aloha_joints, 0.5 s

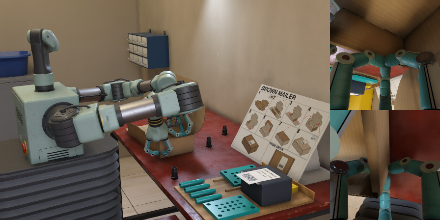R joints 103 22 -108 118 -120 73 22, 447 -12 20, 20 21 -96, -53 -80 -29, 12, tips 0 -14 131, 12 7 132, -11 7 130. L joints 84 18 -73 87 -127 101 96, 556 -13 74, 12 -34 -93, 52 82 -23, 0, tips 0 7 130, 5 -4 130, -7 -4 131. Torso joints 182. Base. Camera -209 -1326 604, 45 86 -26, 88 -47 -3
[1.465, 0.317, -1.274, 1.523, -2.216, 1.763, 1.668, 0.00, 0.000, 0.007, 0.130, 0.005, -0.004, 0.130, -0.007, -0.004, 0.131, 1.792, 0.393, -1.882, 2.061, -2.092, 1.279, 0.389, 0.08, 0.000, -0.014, 0.131, 0.012, 0.007, 0.132, -0.011, 0.007, 0.130, 0.182, 0.000, 0.000, 0.000]

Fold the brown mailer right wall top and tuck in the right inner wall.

[1.440, 0.313, -1.287, 1.517, -2.229, 1.745, 1.670, 0.00, 0.000, 0.006, 0.131, 0.004, 0.000, 0.130, -0.004, 0.000, 0.130, 1.791, 0.393, -1.881, 2.056, -2.087, 1.277, 0.383, 0.23, 0.000, -0.024, 0.132, 0.021, 0.013, 0.132, -0.022, 0.013, 0.132, 0.181, 0.000, 0.000, 0.000]
